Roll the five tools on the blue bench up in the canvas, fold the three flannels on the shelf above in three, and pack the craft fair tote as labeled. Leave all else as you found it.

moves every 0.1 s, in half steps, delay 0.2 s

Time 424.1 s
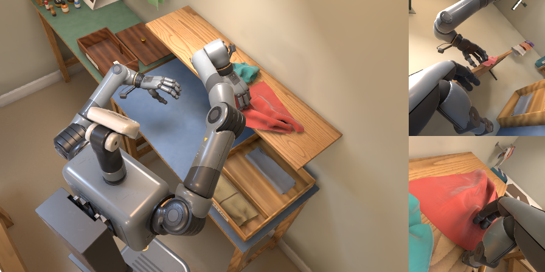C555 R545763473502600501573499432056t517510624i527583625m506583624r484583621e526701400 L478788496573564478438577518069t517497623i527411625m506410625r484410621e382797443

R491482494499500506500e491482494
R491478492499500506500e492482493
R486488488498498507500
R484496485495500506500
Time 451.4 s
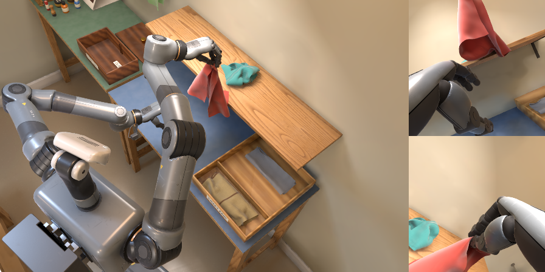C555 R519712473554584509576447539000t513538624i524549624m506551625r487547621e496679369 L483790471572568516446569451069t517497623i527411625m506410625r484410621e354740447

L516488485492470486500
L514486485492470483500
L512486483494470482500
L512486483494470479500
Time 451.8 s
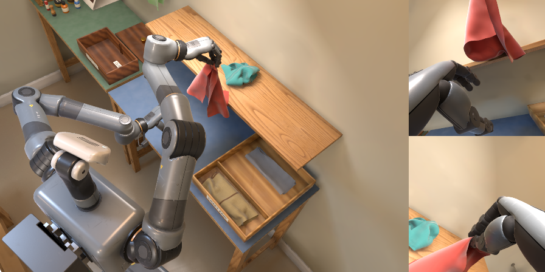C555 R519712473554584509576447539000t513538624i524549624m506551625r487547621e496679369 L486788468573563528466569436069t517497623i527411625m506410625r484410621e359748450

L511484484495472481500
L511484484495472481500
L511482482496472478500
L511482482497472477500
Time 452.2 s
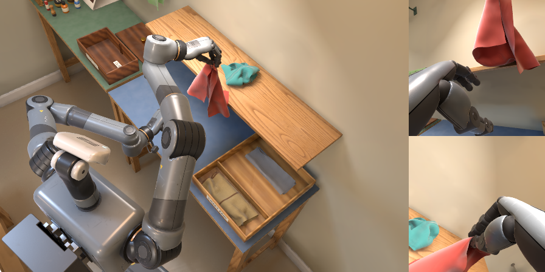C555 R519712473554584509576447539000t513538624i524549624m506551625r487547621e496679369 L489785465573554541491568428069t517497623i527411625m506410625r484410621e366760451

L510482483499472476500
L507482482499472476500
L508480481499474476500
L508478481502474476500e557558472
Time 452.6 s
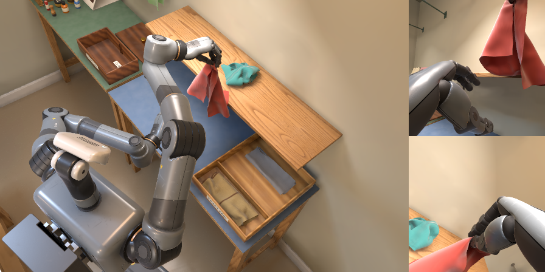C555 R519712473554584509576447539000t513538624i524549624m506551625r487547621e497679369 L491781462571543555517566427069t517497623i527411625m506410625r484410621e377774449

L508478481502474476500e554562462
L508478481502476473500e552562453
L508476481502476473500e551556449
L505476481505476474500e553550447
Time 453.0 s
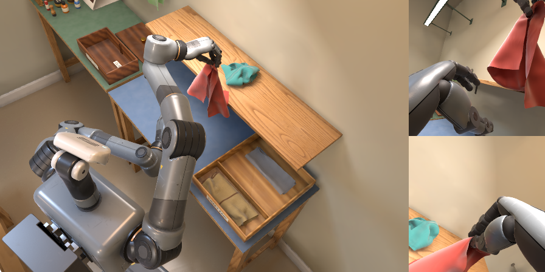C555 R519712473554584509576447539000t513538624i524549624m506551625r487547621e496679369 L492776458565529570546559434069t517497623i527411625m506410625r484410621e391790440

L505476481506476475500e553544447
L507476480508476474500e553538445
L508474481507478472500e555530443
L507474480508478471500e553524445
